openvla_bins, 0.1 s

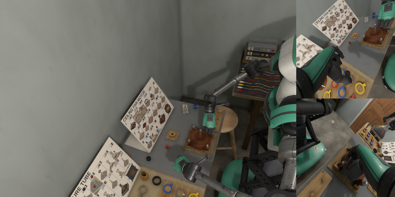R 400 211 1399, 14 71 69, -15 71 -69, 2, tips 17 34 106, 18 59 108, 7 43 74, -10 40 65, -22 39 59. L 195 354 1108, 29 62 73, 52 54 -66, 31, tips 16 -15 107, 16 -78 108, 6 -44 75, -10 -40 66, -22 -39 59. Base. Camera 1235, -13 -71 -70

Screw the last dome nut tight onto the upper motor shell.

128 128 128 128 128 128 0 128 126 129 127 130 130 128 128 128 128 128 128 128 129 128 128 128 128 128 128 128 84 128 128 128 128 128 128 128 128 128 128 128 128 128 128 128 128 128 128
